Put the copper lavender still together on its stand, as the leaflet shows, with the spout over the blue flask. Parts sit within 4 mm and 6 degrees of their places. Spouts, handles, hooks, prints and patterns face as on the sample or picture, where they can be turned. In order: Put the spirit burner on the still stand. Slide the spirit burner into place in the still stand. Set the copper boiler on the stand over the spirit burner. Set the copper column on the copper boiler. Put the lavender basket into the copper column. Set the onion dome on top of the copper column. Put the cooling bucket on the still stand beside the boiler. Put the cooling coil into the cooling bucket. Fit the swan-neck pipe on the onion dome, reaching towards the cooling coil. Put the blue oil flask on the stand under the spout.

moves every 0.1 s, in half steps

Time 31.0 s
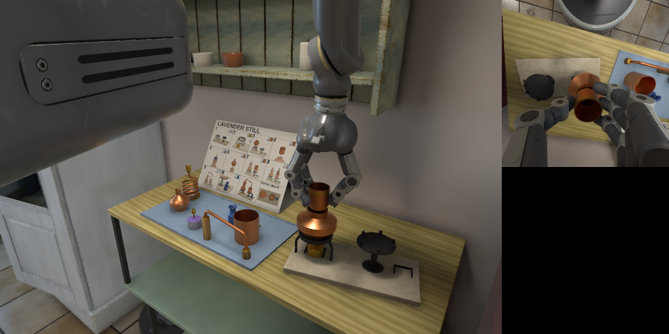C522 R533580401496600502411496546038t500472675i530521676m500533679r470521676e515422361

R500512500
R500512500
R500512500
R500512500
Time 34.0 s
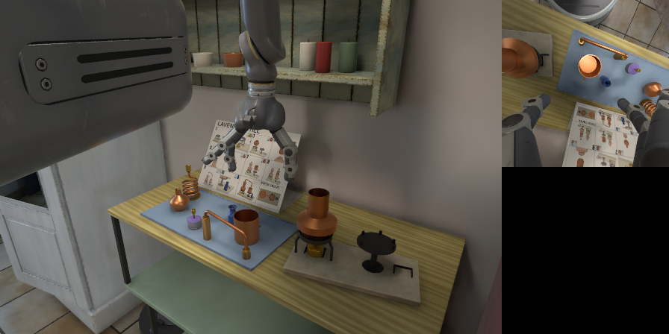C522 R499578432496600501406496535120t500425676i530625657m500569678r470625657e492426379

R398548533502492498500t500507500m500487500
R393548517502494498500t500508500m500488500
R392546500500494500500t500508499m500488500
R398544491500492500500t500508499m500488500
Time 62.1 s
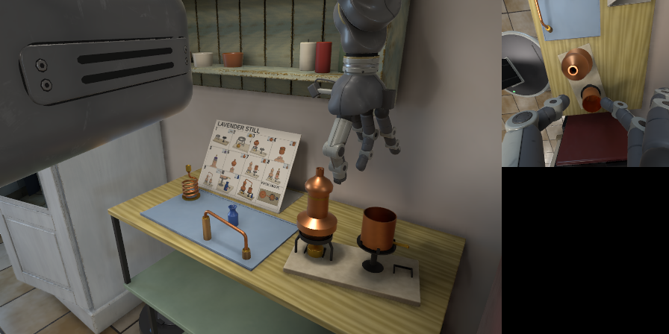C522 R543560396501600501572498570052t500461676i530620661m500536678r470621660e495412368

R396454545498496500500t500512500m500488500
R393466551500496500500t500501500m500498500
R395480559500496500500t500505499i500503497m500492498r500502498
R399492565500496500500t500505500i500505495m500496500r500504496
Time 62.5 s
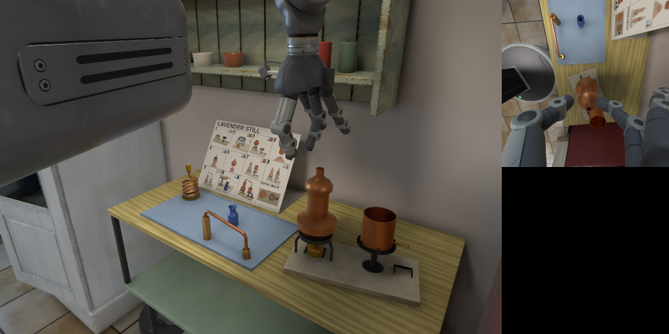C522 R523554406502600501570498571039t500467676i530619662m500529678r470621661e477404370

R400502569500494500500t500505499i500504496m500493499r500503497
R404512573500494500500t500502500i500506495m500500501r500505496
R408520577502496500500t500502500m500497500r500504496e432530531
R412526582502496500500t500507498i500502498m500490497r500501499e436538533
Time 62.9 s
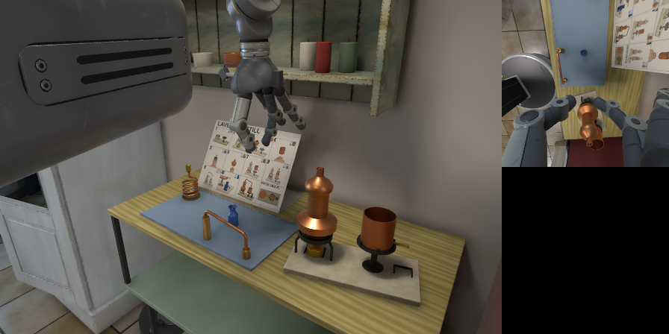C522 R501556422502600501568497574030t500471675i530622659m500524678r470621660e461408375

R414530582502496500500t500501500i500503498m500498500r500503497
R418534584502496498500t500499501m500504501r500503497
R422538582502496498500
R422540584504494500500r500503497
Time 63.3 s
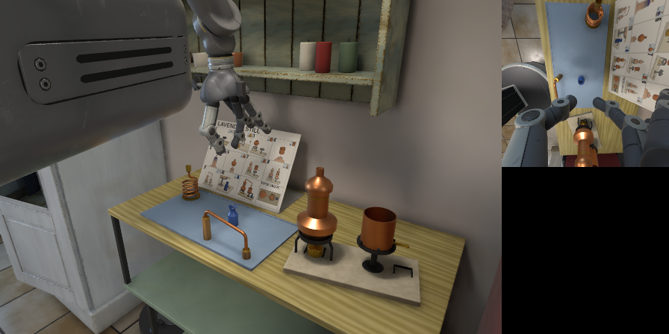C522 R483564440503600502565496576027t500473675i530624657m500524678r470619662e449420383

R424542584504494500500r500503497
R426542584r500506494
R424542584502496500500
R424544584504496498500
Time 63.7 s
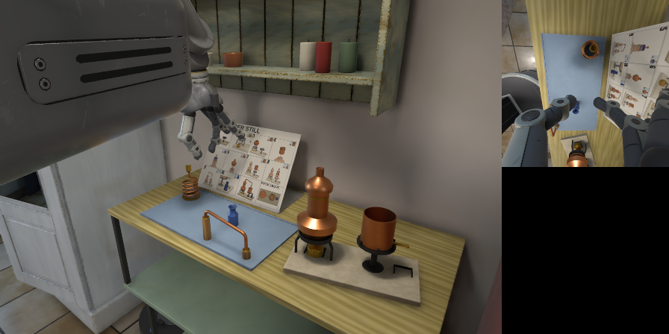C522 R466573459503600502563496578029t500472676i530624658m500525678r470618663e440437389

R428544580504496500500
R434544571504496500500
R451540556
R468534538502498500500
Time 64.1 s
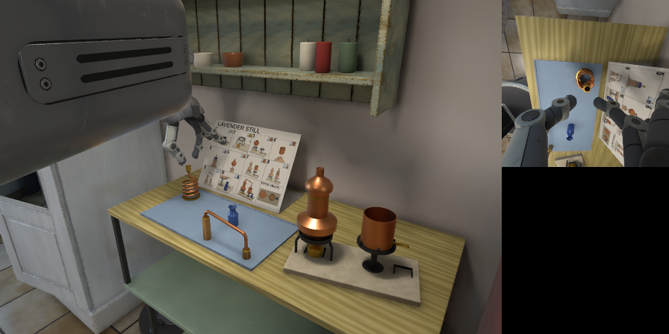C522 R450584475504600504561494579029t500472676i530624658m500525678r470619662e435456392

R485520521
R498508508
hold
hold
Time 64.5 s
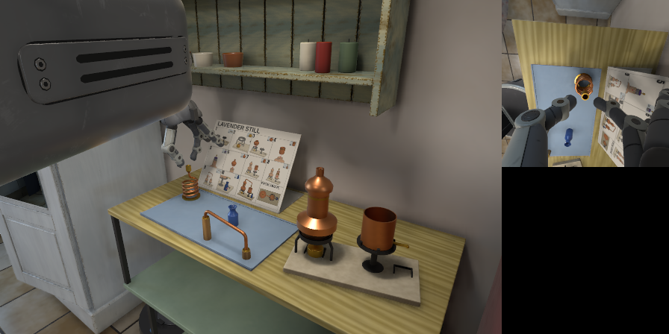C522 R449586477504600504560494580029t500472676i530624658m500525678r470619662e436462393

hold
hold
hold
R502498502
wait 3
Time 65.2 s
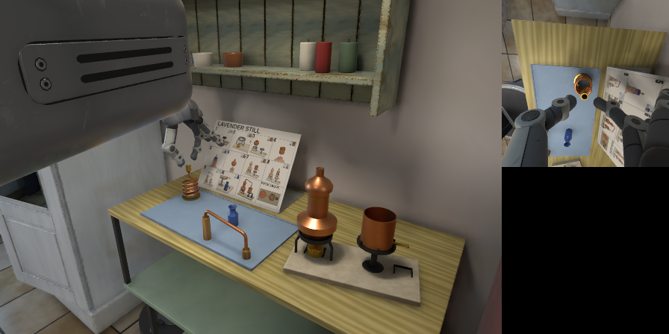C522 R449585477504600504560494580029t500472676i530624658m500525678r470619662e436461393

R500518498500502500500
R500534498500506500500
R500536498
R500524502
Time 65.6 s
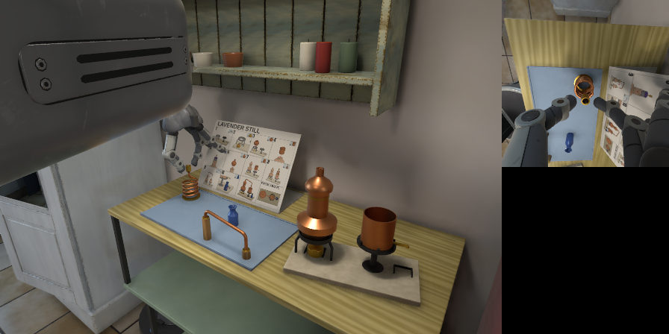C522 R449591477504600504562494578029t500472676i530624658m500525678r470619662e437466393

R500514500
R500504500
hold
Rt500504500m500497500
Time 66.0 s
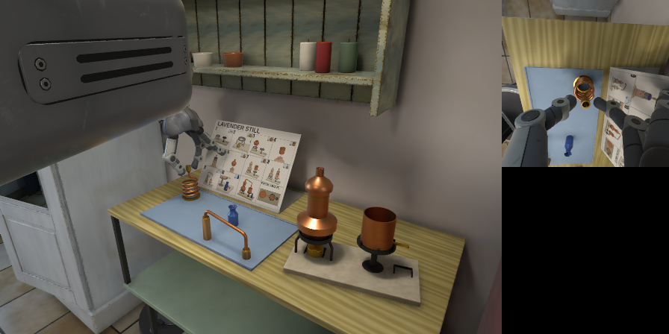C522 R449593477504600504562494578029t500472676i530624658m500525678r470619662e437468393

Rt500505500m500496500
Rt500505500m500496500
Rt500505500m500496500
Rt500505500m500496500
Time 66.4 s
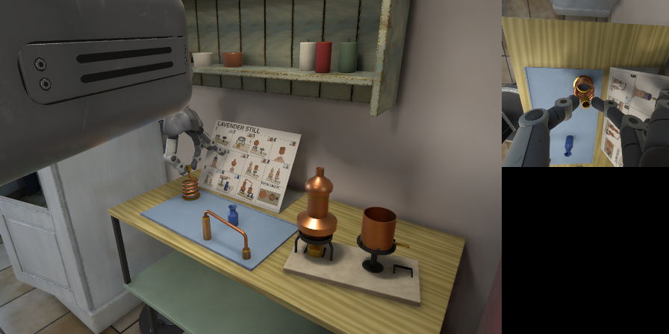C522 R449593477504600504562494578020t500477676i530624658m500521678r470619662e437468393

Rt500505500m500496500
Rt500505500m500496500
Rt500505500m500496500
Rt500502499m500498499
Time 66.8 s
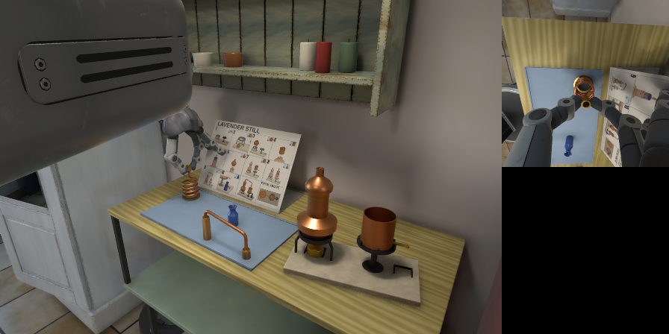C522 R449593477504600504562494578012t500482676i530624658m500517678r470619662e437468393

Rt500506497i500498501m500491496r500503497
Rt500510496i500494505m500484493r500499501
Rt500511495i500491507m500482492r500496503
Ri500493506m500482493r500494504
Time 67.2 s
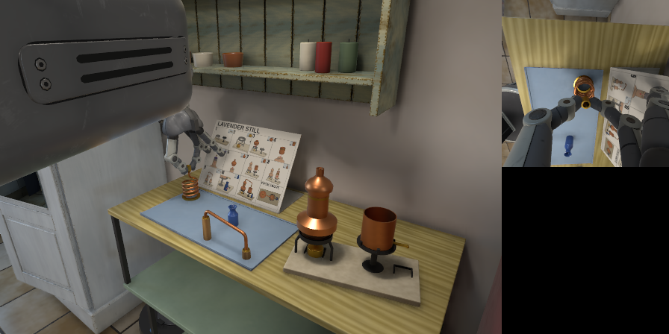C522 R449593477504600504562494578010t500483675i530615665m500516677r470616664e437468393

Rt500511496i500495504r500494504
Ri500498502r500492505
Ri500497502r500492505
Rr500492505
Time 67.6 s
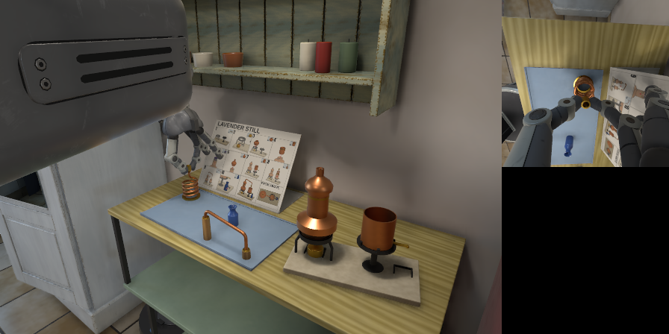C522 R449593477504600504562494578009t500483675i530609670m500516677r470607670e437468393

R500496500i500497501r500493504
R500486500
R500474500i500497502r500496502
R500468500i500493504r500497501
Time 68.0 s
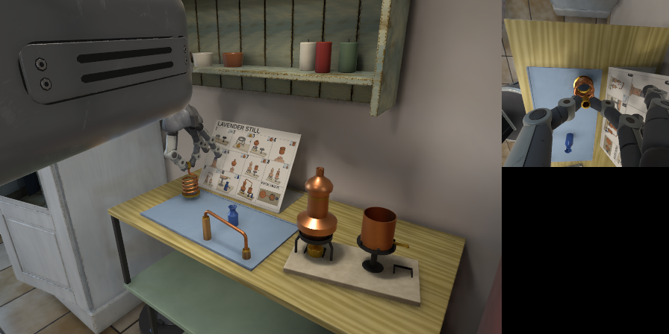C522 R449589477504600504562494578010t500483675i530606671m500516677r470600674e436465393

R500472498
R500482500t500511495i500497501r500497501
Ri500498501r500496501
hold
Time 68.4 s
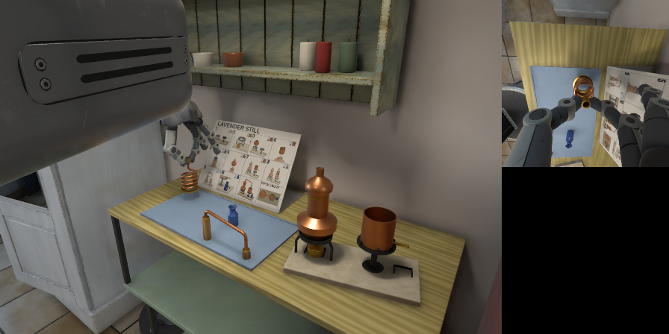C522 R449586477504600504562494578009t500483675i530600674m500516677r470596676e436462393

Ri500497501
R502498498
R502494494
R505488490500502500500i500497501
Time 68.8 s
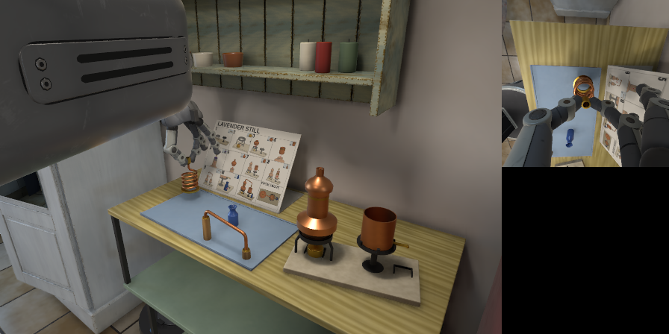C522 R450586476504600504562494578009t500483675i530597675m500516677r470594676e436461393

R511478481500504500500e486466493
R520472467500506500500
R529464449500508500500
R539460434500510500500
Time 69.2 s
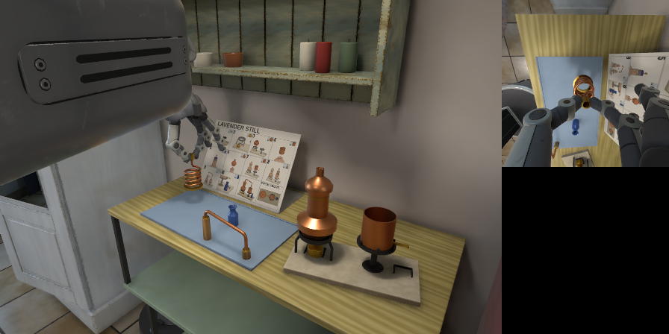C522 R454581470504600505566494575009t500483675i530594676m500516677r470594676e434450391

R548456418500514500500
R553458407498516500500
R557458401498516500500
R561460399498516500500
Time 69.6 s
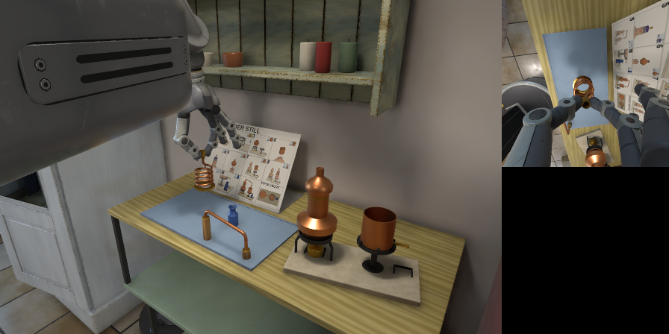C522 R465572450505600505574493567009t500483675i530594676m500516677r470594676e436430385

R563460397498518498500
R563462397498520498500
R565462399498520500500
R567462399498520500500
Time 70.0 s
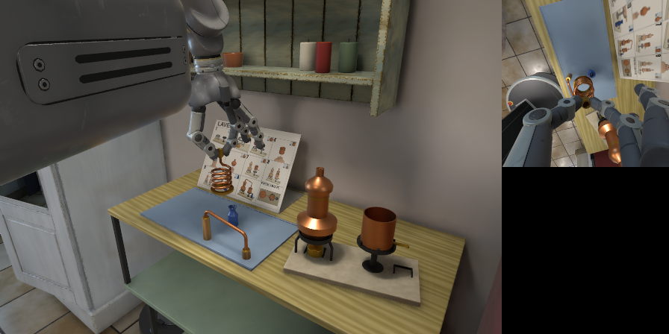C522 R481562425506600504584493554009t500483675i530594676m500516677r470594676e443413378

R569462401498520500500
R571462404498520500500
R575462406498520500500
R579460410498520500500e538460464
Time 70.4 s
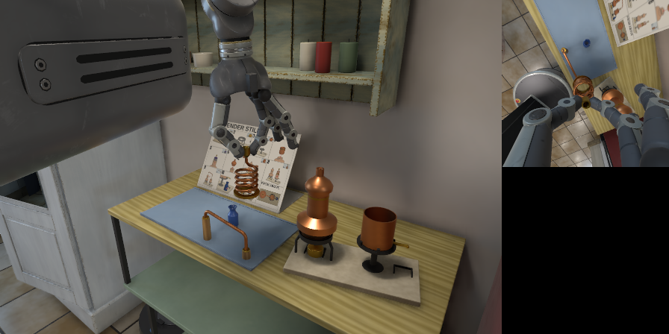C522 R494555406506600503590493543009t500483675i530594676m500516677r470594676e454401369

R582460416498520500500
R586462422498520500500
R596462433498518500500
R603464445498518500500
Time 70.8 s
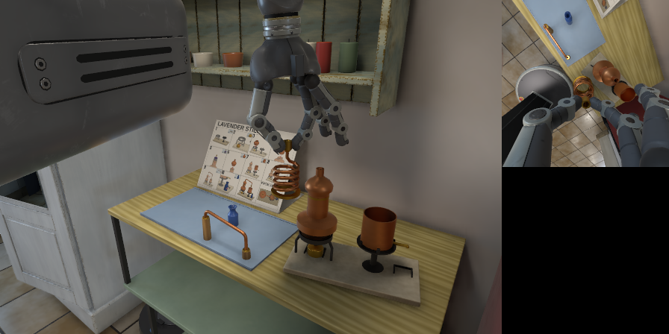C522 R517545387506600502596493527009t500483675i530594676m500516677r470594676e464393361

R608466463498520498500
R611472482498518498500
R612482500498518500500
R612494512498516500500
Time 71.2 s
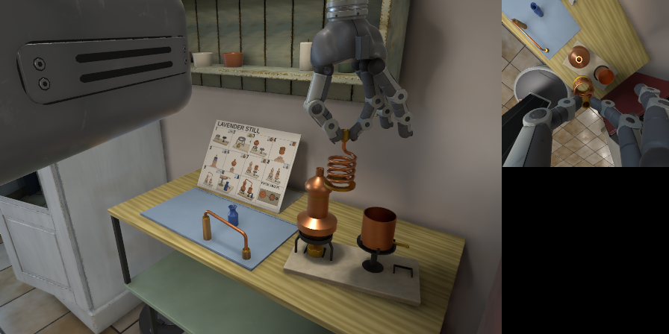C522 R541540384507600500599494513009t500483675i530594676m500516678r470594676e475395361

R601510517500514498500
R583524518500514498500
R563534517500512498500
R545538514502508498500
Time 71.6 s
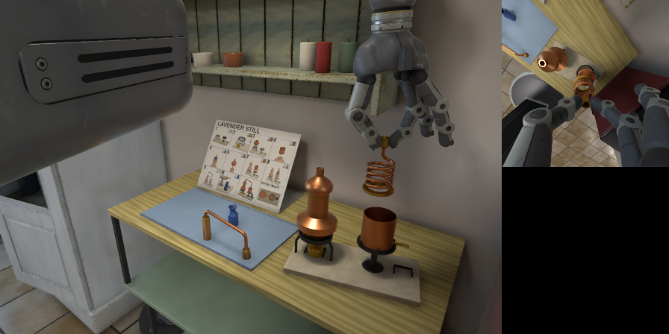C522 R558546388507600499600493504009t500483675i530594676m500516678r470594676e486406368

R524534507502506498500
R510528503
R502520502500502498500
R500514500
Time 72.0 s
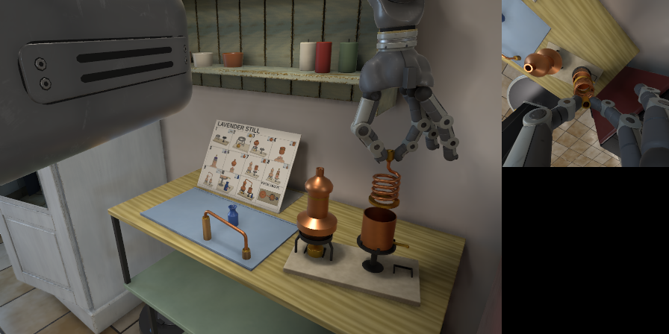C522 R561552389507600499600493501009t500483675i530594676m500516678r470594676e490412371

R498510500
R498508500502502500500
R500508500
R500510500
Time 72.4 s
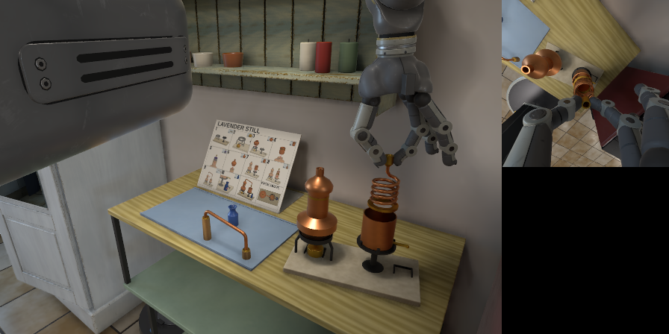C522 R561555389507600499600493500009t500483675i530594676m500516678r470594676e491413371

R500508500
R500506500
R500504500
hold
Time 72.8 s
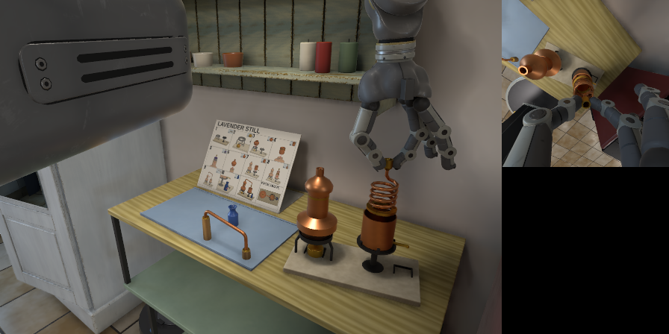C522 R561556389507600499600493500009t500483675i530594676m500516678r470594676e492414372

R500500500
hold
hold
hold
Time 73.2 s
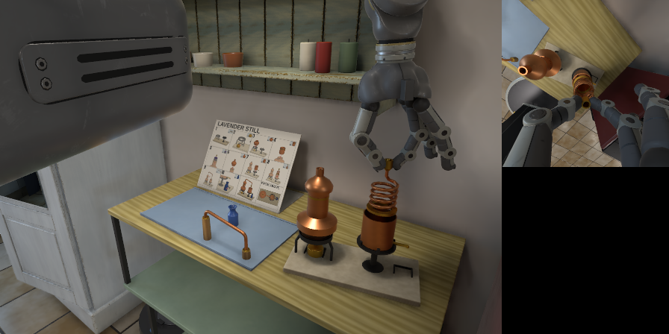C522 R561556389507600499600493500009t500483675i530594676m500516678r470594676e492414372

hold
hold
R498498498
hold
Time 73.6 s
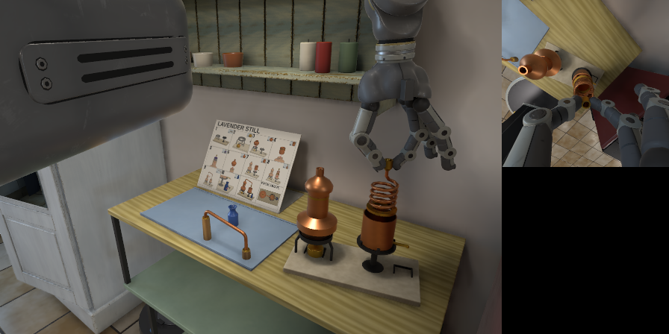C522 R560556389507600499600493500009t500483675i530594676m500516678r470594676e492414372

hold
hold
R498502500500498498500
R498506502500496498500
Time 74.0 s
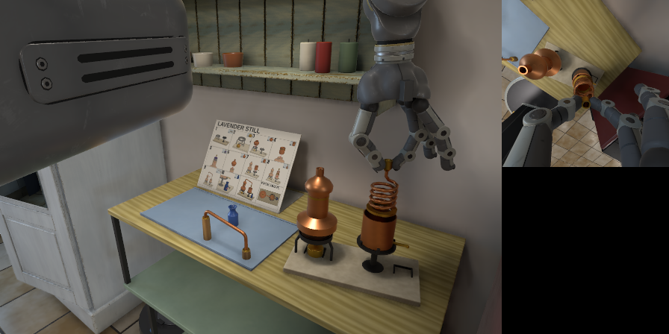C522 R560557389508600500600492501009t500483675i530594676m500516678r470594676e491414372

R498510502
R500510500
R500512500
R500514500
